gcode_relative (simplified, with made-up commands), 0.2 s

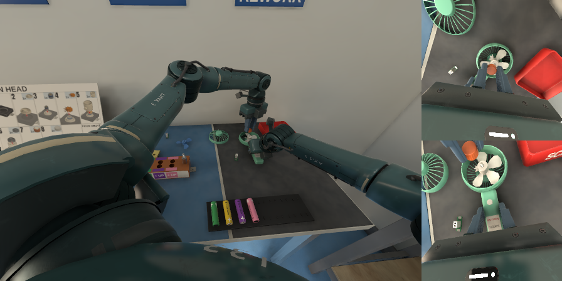R 553 214 21, 40 42 -82, 73 -69 0, 33. L 611 290 76, 0 1 -100, 94 -34 -1, 21. Base. Head 42 39. Camera 92 57 442, 57 52 -63, 67 -74 0

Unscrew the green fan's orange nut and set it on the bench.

T1 G91 G1 X0.0 Y0.0 Z0.0 A0.0 B0.0 C0.0 S0.6
T2 G91 G1 X-30.8 Y32.3 Z5.6 A-0.2 B0.1 C-4.2 S0.3
